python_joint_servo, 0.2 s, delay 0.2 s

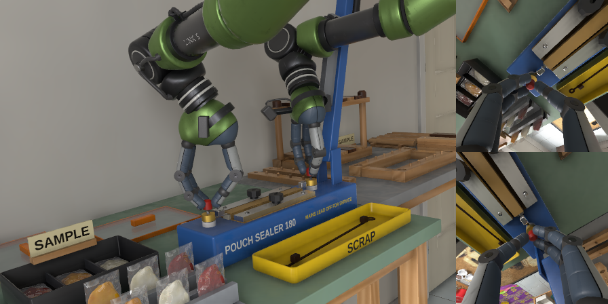R joints -11 10 72 21 -110 42, 461 -122 100, 5 -7 -100, 88 -47 8, 5, tips 0 -13 145, 12 10 146, -12 9 147. L joints -8 8 75 26 -106 50, 460 130 99, 6 6 -100, -76 -65 -8, 5, tips 0 12 145, 12 -10 147, -12 -11 146. Torso joints 830. Base. Camera -113 570 292, 75 -64 -17, -66 -75 -9
right.servo_j([-0.188, 0.177, 1.252, 0.372, -1.925, 0.732])
right.gripper.move(0.005)
right.move_thumb(0.000, -0.013, 0.145)
right.move_index(0.012, 0.010, 0.146)
right.move_middle(-0.012, 0.009, 0.147)
left.servo_j([-0.138, 0.133, 1.308, 0.462, -1.851, 0.881])
left.gripper.move(0.005)
left.move_thumb(0.000, 0.012, 0.145)
left.move_index(0.012, -0.010, 0.147)
left.move_middle(-0.012, -0.011, 0.146)
torso.move(0.830)
base.move(0.000, 0.000, 0.000)

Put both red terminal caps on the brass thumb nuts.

right.servo_j([-0.187, 0.180, 1.239, 0.370, -1.915, 0.727])
right.gripper.move(0.000)
right.move_thumb(0.000, -0.009, 0.144)
right.move_index(0.012, 0.007, 0.145)
right.move_middle(-0.012, 0.005, 0.145)
left.servo_j([-0.138, 0.134, 1.297, 0.461, -1.842, 0.876])
left.gripper.move(0.000)
left.move_thumb(0.000, 0.009, 0.144)
left.move_index(0.012, -0.007, 0.145)
left.move_middle(-0.012, -0.008, 0.145)
